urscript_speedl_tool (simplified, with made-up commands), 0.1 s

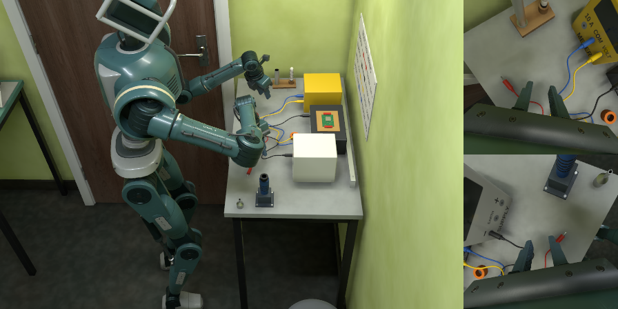R 20 1301 1327, 20 95 -23, -84 4 -54, 32. L 55 1301 1688, 26 94 22, 66 0 -75, 32. Base. Camera 1376, -4 70 72, 100 6 0

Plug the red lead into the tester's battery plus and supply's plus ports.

right: speedl(in_tool([-0.016, 0.086, -0.007, -0.23, 0.07, 0.57]), a=5)
right: rq_move(181)
left: speedl(in_tool([-0.025, -0.146, -0.002, 0.20, -0.02, -0.49]), a=5)
left: rq_move(181)
set_base([0.000, 0.000, 0.00])
